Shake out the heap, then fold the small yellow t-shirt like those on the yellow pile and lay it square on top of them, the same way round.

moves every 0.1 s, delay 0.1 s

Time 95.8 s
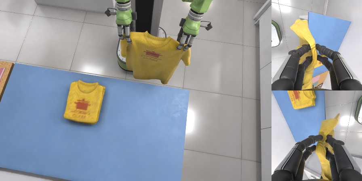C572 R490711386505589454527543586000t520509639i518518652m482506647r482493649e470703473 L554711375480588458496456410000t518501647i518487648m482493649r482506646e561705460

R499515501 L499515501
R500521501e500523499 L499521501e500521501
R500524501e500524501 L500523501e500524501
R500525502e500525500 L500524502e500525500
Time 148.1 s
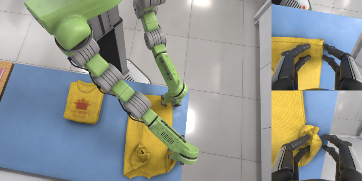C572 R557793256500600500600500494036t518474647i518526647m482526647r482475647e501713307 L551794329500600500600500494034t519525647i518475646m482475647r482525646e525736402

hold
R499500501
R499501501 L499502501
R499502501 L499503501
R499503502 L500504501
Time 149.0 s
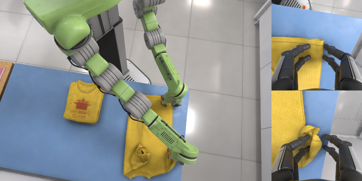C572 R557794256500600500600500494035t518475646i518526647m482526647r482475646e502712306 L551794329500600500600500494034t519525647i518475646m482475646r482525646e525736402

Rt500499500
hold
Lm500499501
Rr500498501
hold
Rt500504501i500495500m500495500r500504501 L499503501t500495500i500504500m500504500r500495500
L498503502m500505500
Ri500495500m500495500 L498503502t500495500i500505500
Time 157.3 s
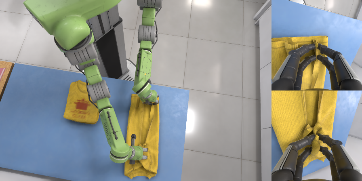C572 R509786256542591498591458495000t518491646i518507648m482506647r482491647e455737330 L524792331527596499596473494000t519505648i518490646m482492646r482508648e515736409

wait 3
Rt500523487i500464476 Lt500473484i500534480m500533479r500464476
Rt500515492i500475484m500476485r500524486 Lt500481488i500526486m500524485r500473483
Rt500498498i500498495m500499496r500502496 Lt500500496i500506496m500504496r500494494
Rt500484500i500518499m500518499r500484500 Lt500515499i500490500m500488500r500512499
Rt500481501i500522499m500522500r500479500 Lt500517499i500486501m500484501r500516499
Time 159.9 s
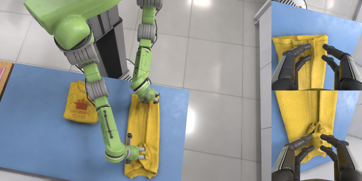C572 R503779257540592498592460497021t518481646i518518646m482517646r482483646e454734330 L522784332525597499597475492030t519523646i518477647m482477647r482523647e515733408

R498478500498493507500t500494501i500508501m500508501r500491501 L506479500501503508500e504498496
R498480501498494507500t500491500i500510500m500511500r500489500 L506481500501503508500e504499495
R499488502499496505500m500509500r500491500 L503489501
Ri500505500e502500498
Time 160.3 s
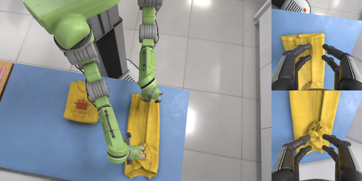C572 R502772257531595499595469506037t518473647i518526646m482526646r482474646e456730328 L524776331515599499598485488030t519523646i518477647m482477647r482523647e516732407

hold
hold
L500499501
hold
R501501501500500502500t500505500i500495500m500495500r500505500
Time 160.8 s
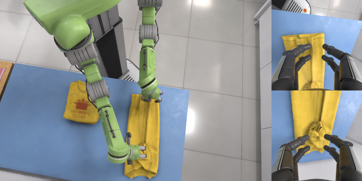C572 R502772257531595499595469506040t518472647i518528647m482528647r482472647e456730328 L523776331515599499598485488030t519523646i518477647m482477647r482523647e516732407

R504505501500499506500t500511500i500489500m500490500r500511500
R506508501500498509500t500505499i500492498m500493498r500507498
R506509501499498510500t500501500i500499500m500499500r500501500
R506510501499498511500t500503500i500497500m500497500r500503500
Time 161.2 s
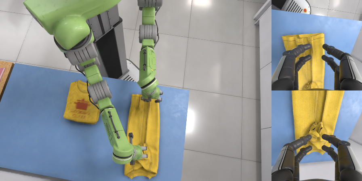C572 R504775257522598500597478508024t518480646i518519646m482520646r482480646e460730326 L523776331515599499598485488030t519523646i518477647m482477647r482523647e516732407

R506510502500498511500t500508498i500491498m500491498r500509498
R507509502500499510500t500501500i500499500m500500501r500500501
R506509501500499510500t500501500i500499500m500499500r500501500
R505509501499498508500t500508497i500489496m500489496r500511496
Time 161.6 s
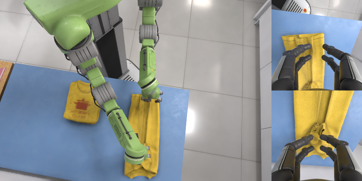C572 R506779257506600500599494510017t518483646i518516645m482517646r482483646e465729322 L523776331515599499598485488030t519523646i518477647m482477647r482523647e516732407

R503510501499499504500t500500501i500500501m500499501r500501501
R500511502t500502500i500495499m500495499r500505499
R499510502t500495503i500506503m500506503r500494503
R500510501t500498501m500504501r500496501
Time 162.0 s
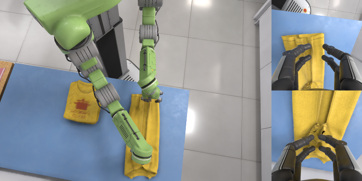C572 R507784257500600500599500511012t518485646i518513645m482513645r482487645e466730322 L524776331515599499598485488030t519523646i518477647m482477647r482523647e516732407

R500510501
R500509501
Ri500501500
hold
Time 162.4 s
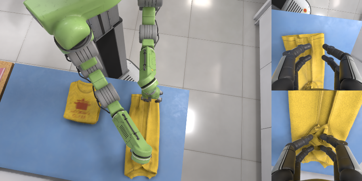C572 R507789257500600500599500511017t518483647i518516647m482517646r482483646e466732322 L523776331515599499598485488030t519523646i518477647m482477647r482523647e516732407

hold
hold
R500500501
R500502501
R500503501
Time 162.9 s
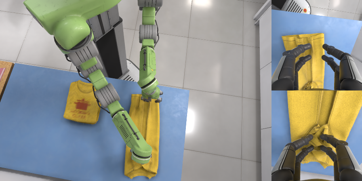C572 R507789257500600500599500511018t518483647i518517647m482517646r482483647e466732322 L523776331515599499598485488030t519523646i518477647m482477647r482523647e516732407

R500502501
R499502501
R499502501
R500503501
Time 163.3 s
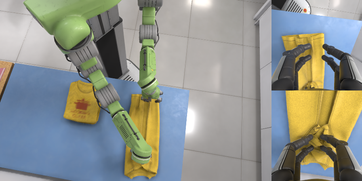C572 R507791257500600500599500511018t518483647i518517647m482517646r482483646e466733323 L523776331515599499598485488030t519523646i518477647m482477647r482523647e516732407

R500503501
R500503501
R500502501
R500502502
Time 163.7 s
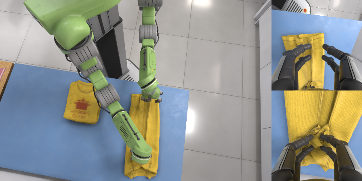C572 R507792257500600500599500511018t518483647i518517647m482517646r482483646e466733322 L523776331515599499598485488030t519523646i518477647m482477647r482523647e516732407

hold
R499501501
Ri500501500
R500501501
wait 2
Rt500499500r500499501
R500498501
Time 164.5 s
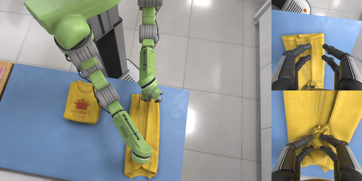C572 R507793257500600500599500511018t518483647i518517646m482517646r482483646e466733323 L523776331515599499598485488030t519523646i518477647m482477647r482523647e516732407

R499491501500497498500
R497482501499493496500m500500501
R496477500499492495500
R497475500499491494500r500500499
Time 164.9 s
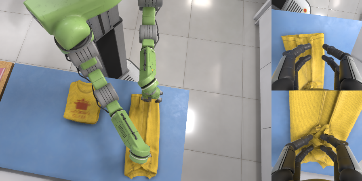C572 R506786256505600499598495519019t518483647i518517646m482517647r482482647e464732324 L524776331515599499598485488030t519523646i518477647m482477647r482523647e516732407

R497476501499491494500m500500499
R497476500499492495500m500500499
R497476500500492495500
R497477500500492495500
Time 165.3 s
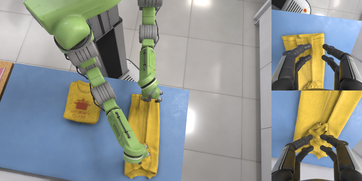C572 R505776256514599499594487532019t518483647i518517646m482517646r482483646e462730324 L523776331515599499598485488030t519523646i518477647m482477647r482523647e516732407

R498485500500494497500
hold
hold
hold
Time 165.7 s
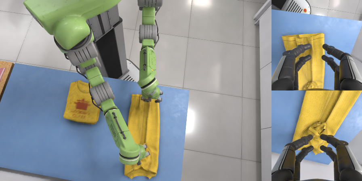C572 R505772256517599500592485537019t518483647i518517646m482517646r482483646e461728324 L523776331515599499598485488030t519523646i518477647m482477647r482523647e516732407

hold
hold
B501501495
B503503487
B505505476
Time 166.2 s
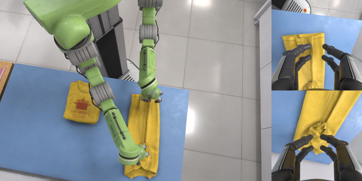C572 R503772255517599499592485535019t518483647i518517646m482517646r482483646e461728324 L523776330515599499598485487030t519523646i518477647m482477647r482523647e517732406

B507508466
B509510457
B511511449
B512513441
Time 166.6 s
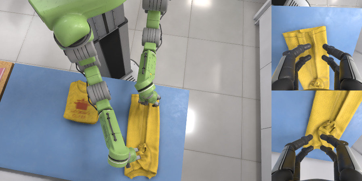C572 R489772252516599497596485523019t518483647i518517646m482517646r482483646e456728325 L519776324515599497596485474030t519523646i518477647m482477647r482523647e522732399

R500499501 B513514434
B515515428
B516516425
B517517422
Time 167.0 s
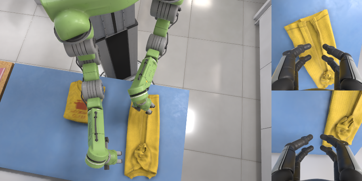C572 R465772250516599494599485502019t518483647i518517646m482517646r482483646e448728329 L509776314514599494588485455030t519523646i518477647m482477647r482523647e529732387

B517517421
B517517421
B516516423
B516515426
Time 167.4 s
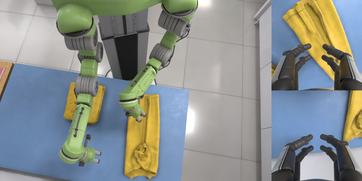C572 R439772254514599490597485479019t518483647i518517646m482517646r482483646e441728335 L497776306512599491574485435030t519523646i518477647m482477647r482523647e533732372

B515515430
B514514436
B512513442
B510511450
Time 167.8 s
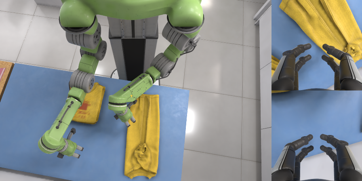C572 R418772262511599488590485460019t518483647i518517646m482517646r482483646e436728341 L485776301510599489560485421030t519523646i518477647m482477647r482523647e534732359

B508509458
B507507468
B505505478
B502502489
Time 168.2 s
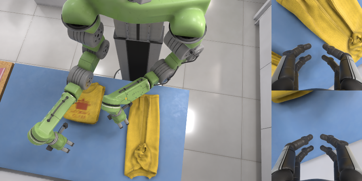C572 R408772268510599487586485451019t518483647i518517646m482517646r482483646e434728344 L478776300509599488552485416030t519523646i518477647m482477647r482523647e533732353

hold
hold
R510497497499493501500t500497500i500503500m500503500r500497500 L510497493501502501500t500503500i500497500m500497500r500503500
R520496491499486502500t500491500i500509500m500509500r500491500 L520495483502503502500
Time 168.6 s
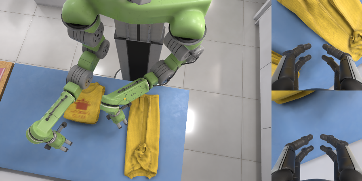C572 R409772268510599486588485454020t518482647i518518646m482517646r482482646e434728344 L479776299508599488550486415030t519523646i518477647m482476647r482523647e534733352

R524496489499483502500t500492500 L525494478502504503500m500498500
R524496489499483502500 L525494479501504502500
R523495490499484502500 L524494480501504502500
R523496491499484501500 L523494480502504502500
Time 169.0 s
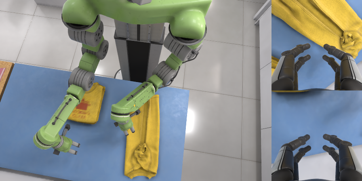C572 R419770263510599488597487478036t518474647i518526646m482526646r482474646e437728341 L490774289503600491546490412035t519526646i518474647m482474647r482526647e537733351

R523496490498483501500 L523494480502504502500
R522496490498483501500 L523494481501504502500
R522496490499483502500 L523494480501504502500
R523495490499484502500 L523494480501504502500
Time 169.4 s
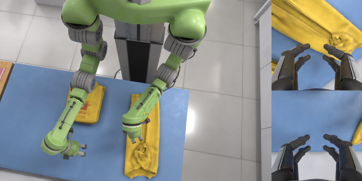C572 R428769258511599489599490504036t518474647i518526646m482526646r482474646e440727337 L499771280499600494540495409035t519526646i518474647m482474647r482526647e538732347

R523495490498484501500 L523494480502504502500
R523496491498484501500 L523494480502504502500
R522496490498483502500 L523494481501504502500
R522496490499483502500 L523494481501504502500
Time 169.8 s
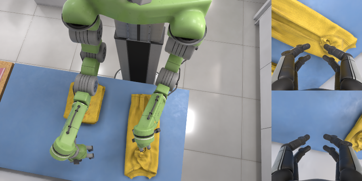C572 R438768253511599490596492529036t518474647i518526646m482526646r482474646e443726333 L509769271496600497534499406035t519526646i518474647m482474647r482526647e539730341

R523495490499484501500 L524494480502504502500
R523496490499484501500 L523494480502503502500
R522496490498484502500 L523494480501503502500
R522496491498484502500 L521495481501504502500
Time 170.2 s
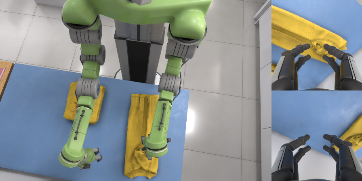C572 R448766248511599491586495552036t518474647i518526646m482526646r482474646e446725328 L519767262492600501529503404035t519526646i518474647m482474647r482526647e541727333

R523500492499484501500 L513499482500505501500
R523504493499484501500 L505503483499506500500e500497484
R523506493499484501500 L501506483498506500500e499496487
R523506493499484500500e505500494 L500507483498507500500e499500485
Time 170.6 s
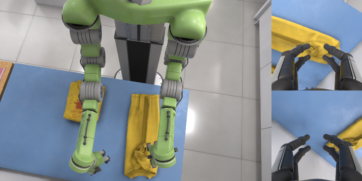C572 R458768244511599493570498571036t518474647i518526646m482526646r482474646e451724324 L523768253491600502521504402036t519526646i518474647m482474647r482526647e541725326

R524506493499484500500 L500506484498507500500
R523506493500484501500 L501506484498506500500
R524506493499483501500 L501506483499506501500
R524507493499484501500 L501506483499506501500
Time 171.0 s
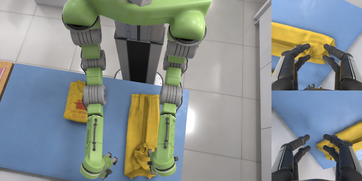C572 R468771241511599495550498586036t518474647i518526646m482526646r482474646e455723319 L523771246490600502511503401036t519526646i518474647m482474647r482526647e541726319

R523506493499484501500 L501506484498506500500
R523506493499484500500 L500507484498507500500
R523506494499484500500 L500506483498507500500
R523506494499484501500 L500506483498506501500
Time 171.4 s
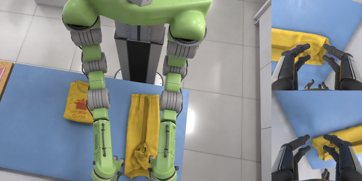C572 R479774237511599498528499596036t518474647i518526646m482526646r482474646e460722314 L523774238490600502500502400036t519526646i518474647m482474647r482526647e540726312

R523506493499484501500 L501506484499506501500
R521505494499485500500 L501506485499506500500
R513503497499491500500 L500503491
hold
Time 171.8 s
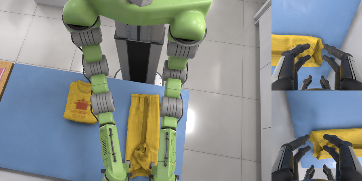C572 R487777234510599499508500600036t518474647i518526646m482526646r482474646e465719310 L523777231490599502492501400036t519526646i518474647m482474647r482526647e540725306

hold
L499498502499500500500
hold
hold
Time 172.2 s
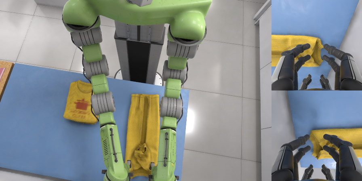C572 R487777234511599499508500600036t518474647i518526646m482526646r482474646e465719310 L523777231490599501492500400036t519526646i518474647m482474647r482526647e540726306

R499500500 L499500501
R498500500
hold
hold
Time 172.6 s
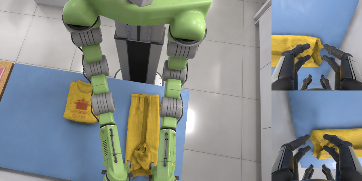C572 R487777233511599499508500600036t518474647i518526646m482526646r482474646e464719310 L523777231490599501493500400036t519526646i518474647m482474647r482526647e540726307

hold
R497505500t500501500i500499500m500499500r500501500e499494498 L503505500t500499500i500503499m500503499r500496499
R495511498t500507498i500491498m500491498r500509498e498496496 L507511499t500493498i500511497m500511497r500488496e501499497
R494514497t500502500i500498500m500498500r500502500 L508513499t500499500i500503499m500503499r500496499
R494514497t500505499i500494499m500494499r500506499 L509514500t500493498i500510497m500511497r500489497
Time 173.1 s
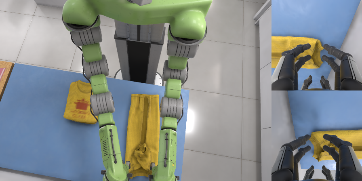C572 R486780233510599499508500600029t518478646i518522646m482522646r482477646e464718309 L525780230490599501493501400027t519522645i518480645m482480645r482519645e541726306

R495513498t500498501i500502501m500502501r500498501 L508513500t500502501i500496502m500496502r500505502
R495512498 L507512500
R496511500 L505510500
R498509501 L502509501
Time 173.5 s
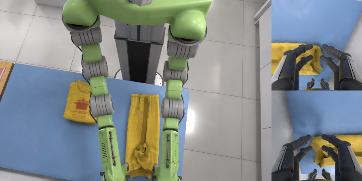C572 R483787231511599499508500600030t518477646i518522646m482522646r482477646e463719308 L528787230490599501492501400028t519523646i518478646m482479646r482521646e542729306

R499508501 L500509502
R500508502 L499508502
R500508502 L499508501
R499508502 L499508501
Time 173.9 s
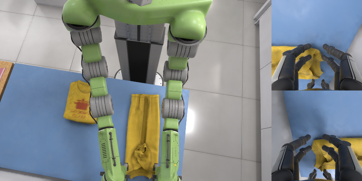C572 R483791231511599499508500600031t518477647i518523647m482523646r482477646e463720308 L529791230490599501493500400030t519524646i518477647m482477647r482523647e542730306

R499504501
L500501502
L500499501
hold
